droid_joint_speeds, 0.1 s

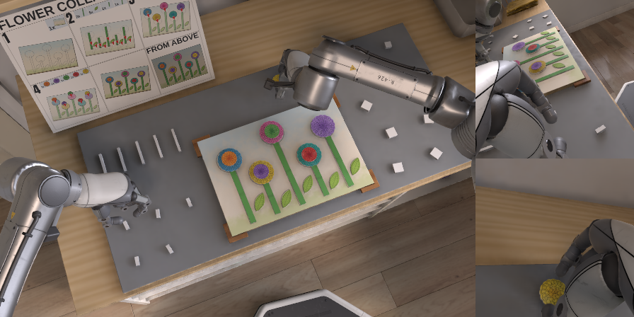R joints 81 37 -68 77 -129 71 -90, 765 -36 29, 12 26 -96, 92 -40 1, 21, tips 15 24 122, 17 77 123, 7 47 80, -11 44 71. L joints 69 93 -55 108 141 -80 -43, 484 362 149, -28 -5 -96, -18 98 0, 9, tips 17 -33 122, 18 -69 124, 7 -47 80, -11 -43 71. Torso joints 579. Base. Camera 250 194 1089, 31 -7 -95, -24 -97 0

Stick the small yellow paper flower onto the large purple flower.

[0.00, 0.00, 0.00, 0.00, 0.00, 0.00, 0.00, 0.80, 0.000, 0.020, 0.000, 0.000, -0.015, 0.000, 0.000, 0.000, 0.000, 0.000, 0.000, 0.000, 0.00, 0.00, 0.00, 0.00, 0.00, 0.00, 0.00, 0.91, 0.000, 0.000, 0.000, 0.000, 0.000, 0.000, 0.000, 0.000, 0.000, 0.000, 0.000, 0.000, 0.000, 0.000, 0.000, 0.00]
